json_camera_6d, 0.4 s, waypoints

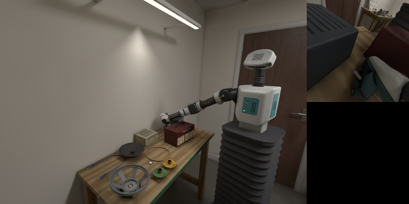R 206 331 1514, 0 88 48, 97 12 -22, 17, tips 17 24 106, 17 69 107, 6 44 75, -10 40 66, -22 39 59. Base. Camera 646, 0 -98 -22
{"arm": {"position": [0.206, 0.331, 1.514], "rotation": [0.251, -0.468, 0.847, 0.968, 0.120, -0.221], "gripper": 0.017, "thumb": [0.017, 0.024, 0.106], "index": [0.017, 0.069, 0.107], "middle": [0.006, 0.044, 0.075], "ring": [-0.010, 0.040, 0.066], "little": [-0.022, 0.039, 0.059]}, "base": [0.000, 0.000, 0.000]}

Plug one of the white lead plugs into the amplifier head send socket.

{"arm": {"position": [0.208, 0.332, 1.511], "rotation": [0.252, -0.467, 0.848, 0.968, 0.122, -0.220], "gripper": 0.005, "thumb": [0.018, 0.033, 0.104], "index": [0.018, 0.062, 0.105], "middle": [0.006, 0.044, 0.070], "ring": [-0.010, 0.040, 0.063], "little": [-0.021, 0.039, 0.056]}, "base": [0.000, 0.000, 0.000]}
